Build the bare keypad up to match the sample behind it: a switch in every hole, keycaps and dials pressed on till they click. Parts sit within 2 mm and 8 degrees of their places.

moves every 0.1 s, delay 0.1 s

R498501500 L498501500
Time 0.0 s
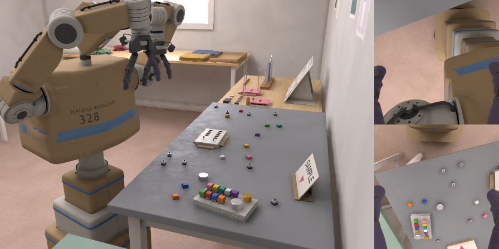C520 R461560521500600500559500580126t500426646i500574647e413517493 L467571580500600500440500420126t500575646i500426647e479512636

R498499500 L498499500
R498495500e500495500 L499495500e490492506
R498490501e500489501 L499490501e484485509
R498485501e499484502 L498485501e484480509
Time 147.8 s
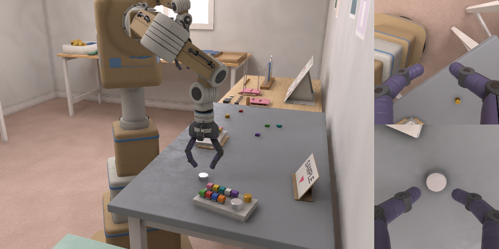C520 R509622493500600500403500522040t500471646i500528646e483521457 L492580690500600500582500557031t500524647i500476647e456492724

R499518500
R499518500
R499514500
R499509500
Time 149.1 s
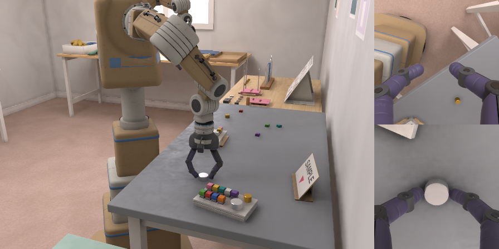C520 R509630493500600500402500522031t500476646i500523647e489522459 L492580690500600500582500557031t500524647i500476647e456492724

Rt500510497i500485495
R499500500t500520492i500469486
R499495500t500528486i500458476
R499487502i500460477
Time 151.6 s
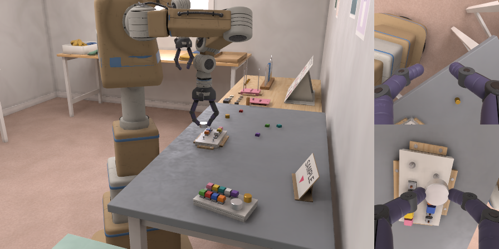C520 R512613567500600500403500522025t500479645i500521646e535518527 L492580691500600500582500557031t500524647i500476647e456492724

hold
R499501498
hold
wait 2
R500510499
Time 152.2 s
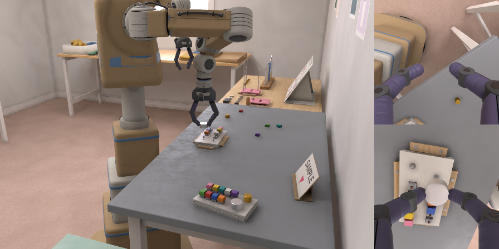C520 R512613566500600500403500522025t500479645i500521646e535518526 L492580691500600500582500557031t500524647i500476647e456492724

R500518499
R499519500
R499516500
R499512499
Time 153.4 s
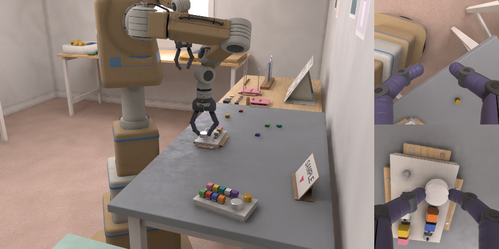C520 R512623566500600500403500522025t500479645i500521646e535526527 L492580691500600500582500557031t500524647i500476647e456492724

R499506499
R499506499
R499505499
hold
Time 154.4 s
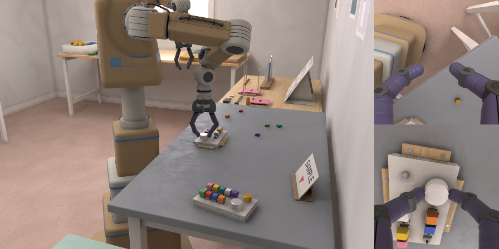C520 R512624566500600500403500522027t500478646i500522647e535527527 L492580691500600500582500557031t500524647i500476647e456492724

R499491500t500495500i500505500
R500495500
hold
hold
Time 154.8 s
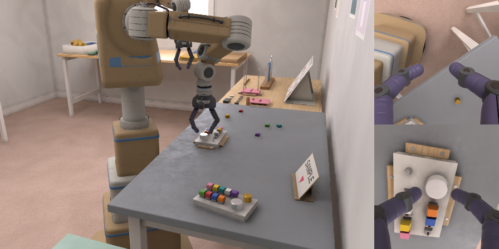C520 R512620566500600500403500522038t500472646i500527647e535524526 L492580691500600500582500557031t500524647i500476647e456492724

hold
Rt500504500i500495500
hold
R499500500t500504500i500495500
Rt500504500i500495500
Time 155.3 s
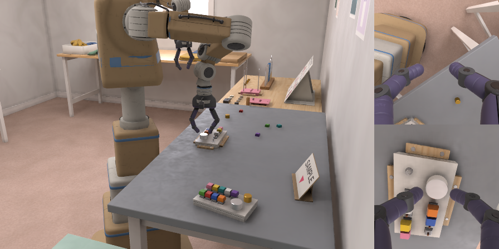C520 R512620566500600500403500522032t500475646i500524647e535524526 L492580691500600500582500557031t500524647i500476647e456492724

Rt500504500i500495500
Rt500504500i500495500
Rt500504501i500495500
Rt500504501i500495500
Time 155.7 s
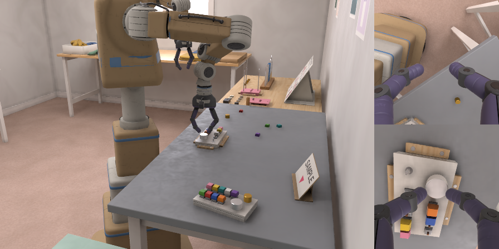C520 R512620566500600500403500522022t500480646i500519647e535524527 L492580691500600500582500557031t500524647i500476647e456492724

Rt500504500i500495500
R499502499t500506500i500495500
R499503499t500506500i500495500
R499505500t500505500i500495500
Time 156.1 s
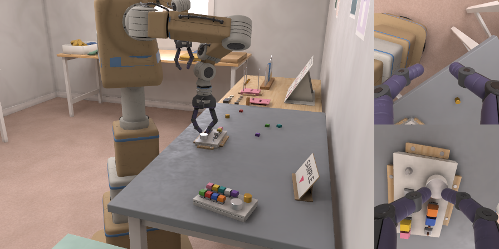C520 R512620566500600500403500522010t500486646i500513647e535524527 L492580691500600500582500557031t500524647i500476647e456492724

R499507500t500506500i500495500
R499509500t500505500i500495500
R499511499t500506500i500494500
R499513499t500502499i500499499
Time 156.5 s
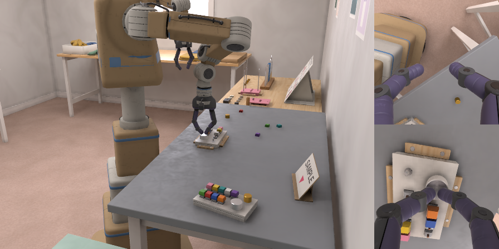C520 R513621566500600500403501522001t500491647i500509647e535525527 L492580691500600500582500557031t500524647i500476647e456492724

R498514499t500512494i500483492
Rt500523487i500469481
Rt500528483i500462473
R495511500i500464475
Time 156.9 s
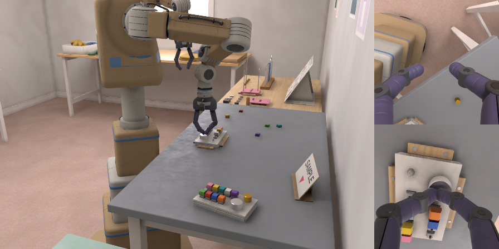C520 R514622566501600500403502522000t500494644i500505644e535526527 L492580691500600500582500557031t500524647i500476647e456492724

R494510500t500525485i500465475 L498502500t500498499i500502499
R494504500t500515492i500477486 L493512506t500495498i500506498
R495497500t500493500i500503498 L487522514t500499500i500501500
R496490500t500478502i500522502 L478527524500501500500t500497499i500504499
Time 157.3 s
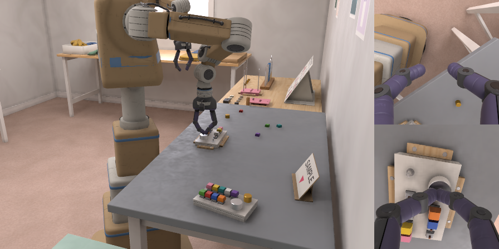C520 R513622566501600500403501522000t500494644i500504644e535526527 L490583693500600500582500557025t500521645i500479646e455493725

R499482499t500478502i500524503 L471527532t500498500
R502473494t500484502i500520503e501475493 L465527540500501499500t500499500i500502500
R506466487e499467483 L462527544t500502501i500498501
R510462477 L460527545501501500500t500502501
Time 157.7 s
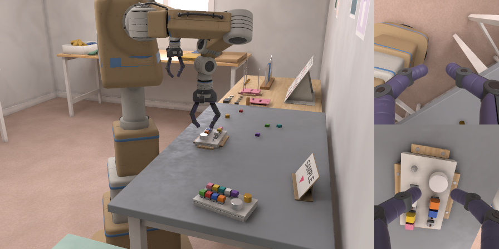C520 R513612565501600500403500522038t500471646i500527646e535519525 L478595708500600499583500555022t500520645i500481646e440504733

R514461468 L460528544501501500500
R518462462e484466450 L460528544501501500500
R519462459e477463448 L461528544501501500500e454522494
R518461460e472468451 L463528542501501500500e466511492
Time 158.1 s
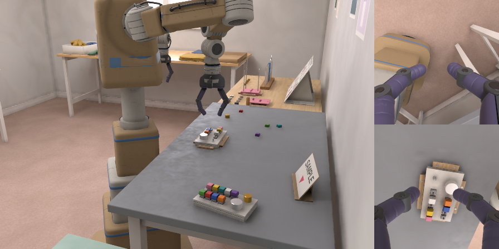C520 R520595551501600500403500522042t500470646i500529646e532504508 L461607727500600499584501554026t500522646i500479646e415518735

R516462465e471472460 L468527538e477504493
R512472472e476478473 L476519530501501500500
R509483479 L483510522
R506493487 L489504513
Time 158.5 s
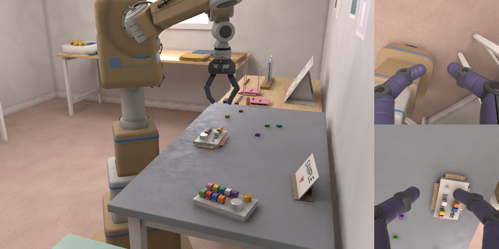C520 R526581538500600501403500522042t500470646i500529646e520492489 L448616742500600499585501553026t500522646i500479646e404521732

R504498492 L493503507
L498502503
R500501498
hold
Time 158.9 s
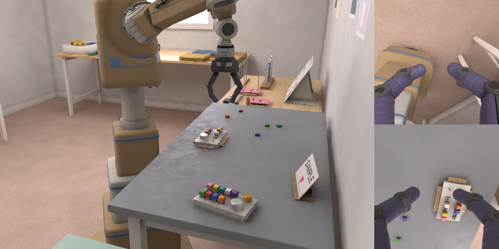C520 R528579535500600500403500522042t500470646i500529646e518492486 L446617745500600499585501553026t500522646i500479646e402521731

hold
hold
B500500495
B500499487
B500499477
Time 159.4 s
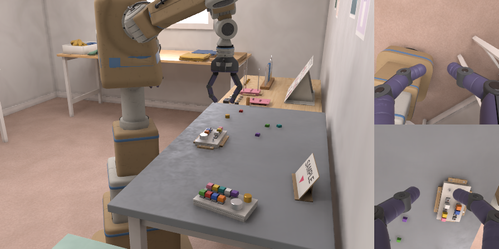C520 R527579534500600500403500523042t500470646i500529646e517492486 L448617745500600499585500552026t500522646i500479646e403521732

L499500499 B500499467
B500498458
B500498449
B500498442
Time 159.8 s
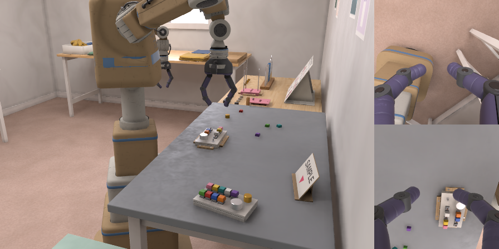C520 R521579524500600500406500534042t500470646i500529646e507492478 L464617742500600499590500543026t500522646i500479646e416521734

B500497435
B501497429
B501497425
B500496422
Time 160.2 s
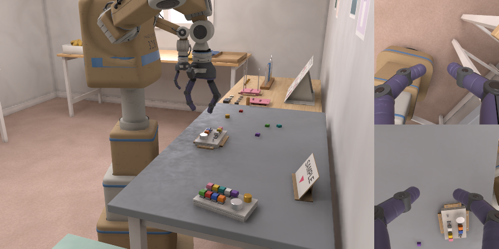C520 R505580508500600500415500552042t500470646i500529646e484492466 L494617733500600500597500523026t500522646i500479646e444521735

B500496419
B500496418
B500497421
B500497421
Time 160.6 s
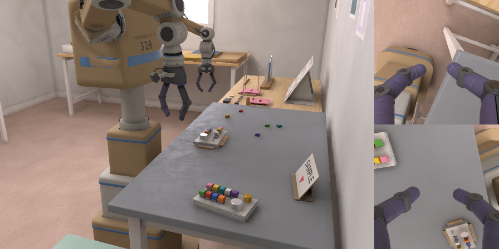C520 R483579493500600500430500571042t500470646i500529646e453492458 L526617714499600500600501499026t500522646i500479646e477521728

B500497425
B500497429
B500497436
B500497443
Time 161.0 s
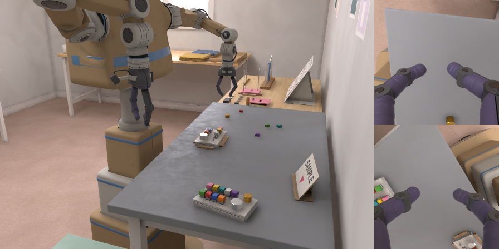C520 R461580484500600500447500585042t500470646i500529646e422492457 L551617691499600500597501478026t500522646i500479646e507521714

B500498450
B500498458
B500498467
B500499478
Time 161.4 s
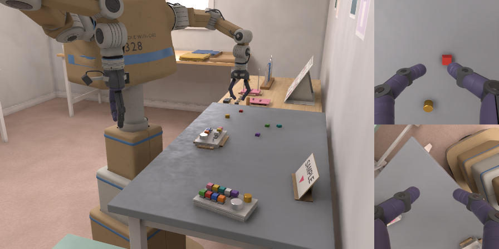C520 R445579482500600500459500591042t500470646i500529646e401492460 L563617673499600500593501464026t500522646i500479646e525521701

B500500488
hold
hold
hold
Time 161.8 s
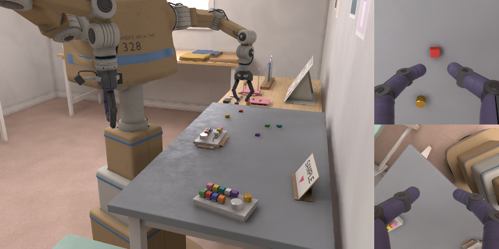C520 R442579481500600500462500593042t500470646i500529646e396492462 L566617669499600500592501461026t500522646i500479646e530521697

L498516501
L497530502500499499500
L497531502
L498524501
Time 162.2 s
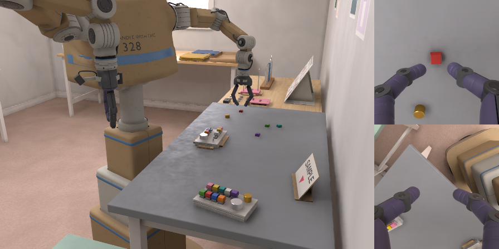C520 R442580481500600500462500593042t500470646i500529646e396492462 L566625669500600500592500462026t500522646i500479646e532521696

L498518500
L498511500
L499506501
hold
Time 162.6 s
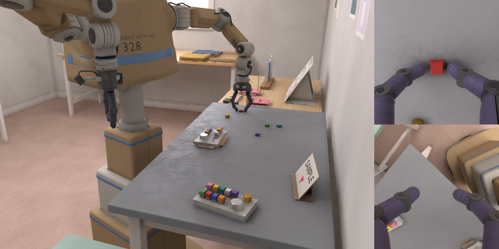C520 R442579481500600500462500593042t500470646i500529646e396492462 L565631669500600500592500462026t500521646i500479646e536521693

L499502501
hold
Lt500495500i500505500
L499501501
Lt500495500
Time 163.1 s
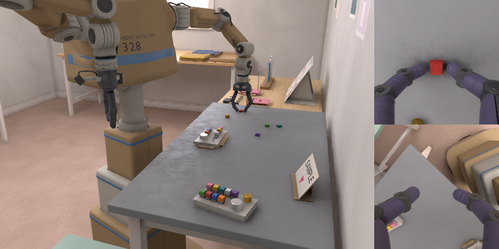C520 R442580481500600500462500593042t500470646i500529646e396492462 L565631669500600500592500462022t500520646i500481646e536521693

Lt500495500i500505500
Lt500495500i500505500
Lt500495500i500505500
Lt500494498i500508497
Lt500483492i500524488
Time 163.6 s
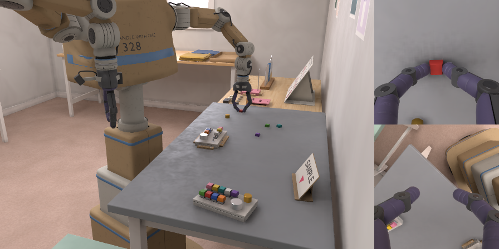C520 R442580481500600500462500593042t500470646i500529646e396492462 L566631669501600500592499462013t500515647i500485647e536521693

L498501501t500474485i500537477
L498495500t500472483i500539474
L498488499500501500500t500472484i500539474
L495476493
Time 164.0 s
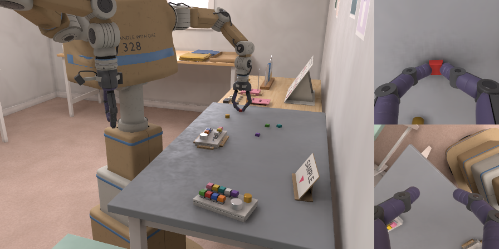C520 R442580481500600500462500593042t500470646i500529646e396492462 L565629669500600500592500462009t500512645i500487646e535521693

L491468484500500500500i500540474
L484473473
L478481462500499501500
L474487454500499501500
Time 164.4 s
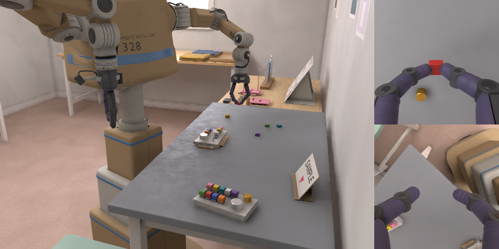C520 R442579481500600500462500593042t500470646i500529646e396492462 L560618660501600500592499462009t500512645i500487646e531521697

L472491451
L470495449500499501500
L469499448
L470500447500499500500
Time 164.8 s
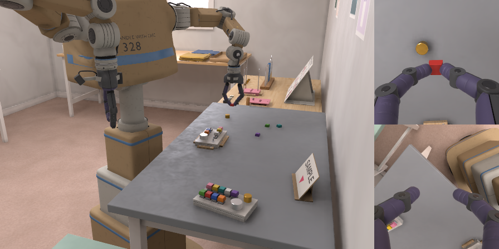C520 R442579481500600500462500593042t500470646i500529646e396492462 L549614639500600500593500463009t500512645i500487646e541520687

L470500448
L469501448499499501500e529501431
L470501449499498501500e523497427
L471500449
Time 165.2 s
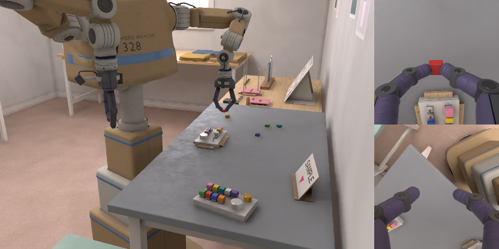C520 R442580481500600500462500593042t500470646i500529646e396492462 L536614616500600500593500464009t500512645i500487646e557520661

L470500449
L472502453500499500500
L476502459
L481503468499499501500
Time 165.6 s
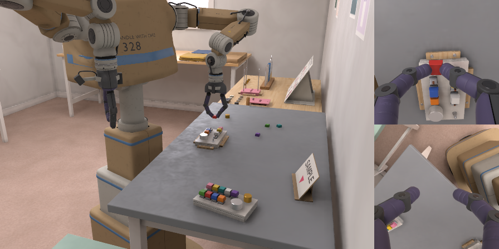C520 R442580481500600500462500593042t500470646i500529646e396492462 L525615595501600501594500466009t500512645i500487646e560521629

L486504477
L491503486
L495502493
L498502497
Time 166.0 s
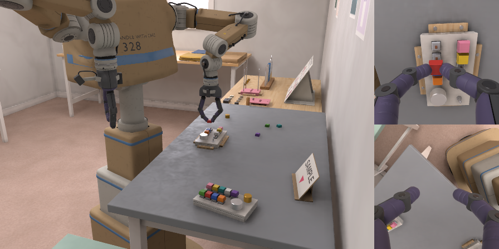C520 R441580481500600500462500593042t500470646i500529646e396492462 L519616586500600500594500466009t500512645i500487646e556523615

hold
hold
hold
L500507502e498502498
L500513502500499499500
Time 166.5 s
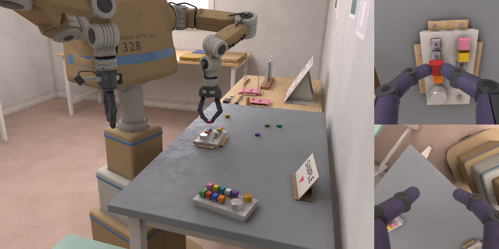C520 R441580481500600500462500593042t500470646i500529646e396492462 L519616585500600500594500466009t500512645i500487646e556523615

L500515501
L500514501
L500512501
L500509501
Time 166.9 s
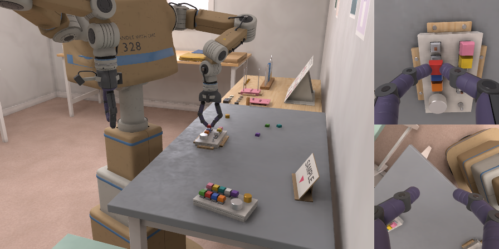C520 R441580481500600500462500593042t500470646i500529646e396492462 L519621585500600500594500467009t500512645i500487646e556527614

L499508501
L499508501
L499509501
L499511501
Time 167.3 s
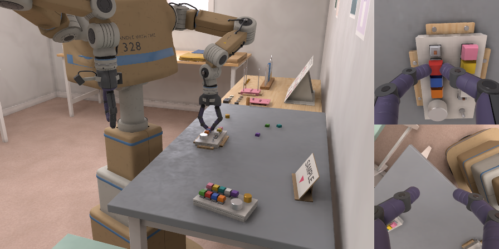C520 R441580481500600500462500593042t500470646i500529646e396492462 L519624585500600500594500467009t500512645i500486646e555529614

L500510501
hold
hold
L499506502t500486493i500522490
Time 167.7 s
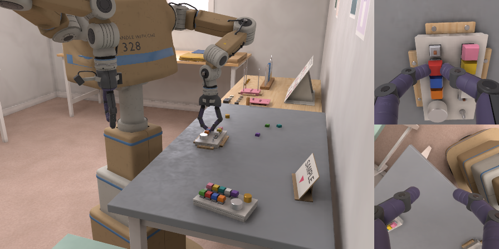C520 R441580481500600500462500593042t500470646i500529646e396492462 L519625585500600500594500467009t500512645i500486646e555530614

L499502502t500501500i500501500
L500500502t500502500i500498500
L500497501t500503500i500496500
L499490501t500506500i500495500
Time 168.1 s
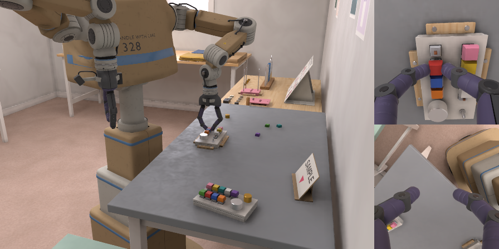C520 R442580481500600500462500593042t500470646i500529646e396492462 L519624585500600500594500467013t500514645i500484646e555529614

L500485501t500506500i500495500
L507484501t500504501i500497501
L516486501500501500500t500502501
L528488502500502500500
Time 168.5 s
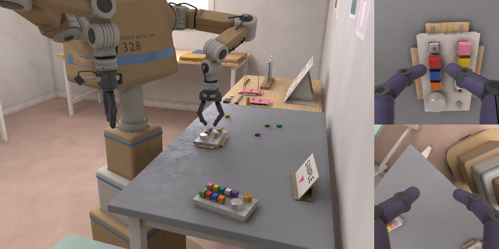C520 R441580481500600500462500593042t500470646i500529646e396492462 L521619585501600500594499467024t500520645i500479646e556525615

L538491502500503500500
L546496502500504500500
L550499502500505500500e504491522
L552500502500504500500e503491516
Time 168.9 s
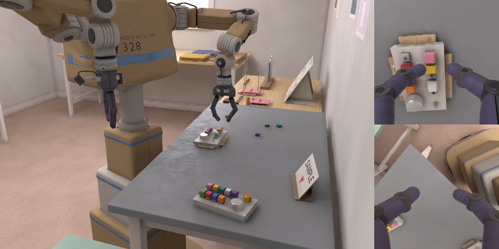C520 R442580481500600500462500593042t500470646i500529646e396492462 L536615586500600500593500463026t500521646i500479647e559520626

L552501501500504500500
L548504502500504499500
L542506502499504499500
L533509501500503499500
